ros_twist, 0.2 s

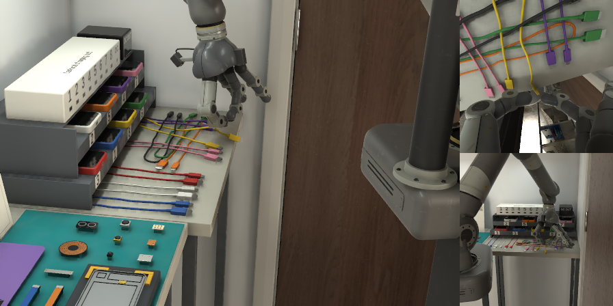R 434 359 890, -9 -19 -98, 79 -61 5, 14, tips 0 -20 158, 30 125 157, 0 18 160, -30 124 157. Base. Camera -944 607 1415, 90 -17 -39, -17 -99 4

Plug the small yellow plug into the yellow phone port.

twist: {linear: {x: -0.002, y: -0.006, z: 0.006}, angular: {x: 0.00, y: 0.00, z: 0.00}}
gripper: {position: 0.014}
thumb: {thumb_x: 0.000, thumb_y: 0.000, thumb_z: 0.000}
index: {index_x: 0.000, index_y: 0.000, index_z: 0.000}
middle: {middle_x: 0.000, middle_y: 0.000, middle_z: 0.000}
ring: {ring_x: 0.000, ring_y: 0.000, ring_z: 0.000}
cmd_vel: {linear: {x: 0.000, y: 0.000}, angular: {z: 0.00}}
